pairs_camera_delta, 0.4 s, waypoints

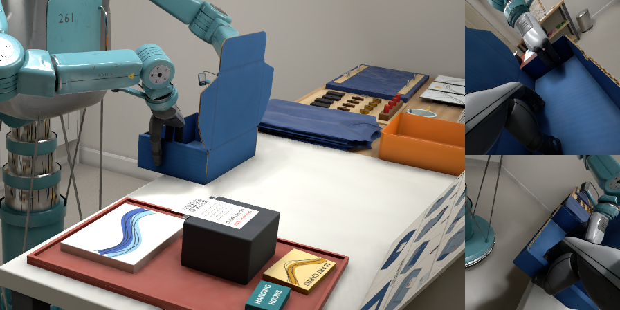R -148 9 1338, -17 97 18, 45 -9 89, 4, tips 16 35 123, 21 53 123, 5 55 122. L -25 -3 1448, -8 95 31, 9 -30 95, 66, tips 13 -3 124, 21 -85 125, 4 -84 125. Base. Camera 1281, 9 -94 -32

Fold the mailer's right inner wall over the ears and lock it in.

R: position x=+3 y=+2 z=+3 rotation rx=+0.3 ry=-0.1 rz=+0.0 grip=-4 thumb thumb_x=+0 thumb_y=-1 thumb_z=+0 index index_x=+1 index_y=+0 index_z=+0 middle middle_x=+0 middle_y=+1 middle_z=+0 | L: position x=-4 y=+11 z=+7 rotation rx=+0.8 ry=+0.1 rz=+0.6 grip=-2 thumb thumb_x=+2 thumb_y=-4 thumb_z=+0 index index_x=+0 index_y=-1 index_z=+0 middle middle_x=+0 middle_y=-2 middle_z=+0 | base forward=+0 left=+0 turn_left=+0.0
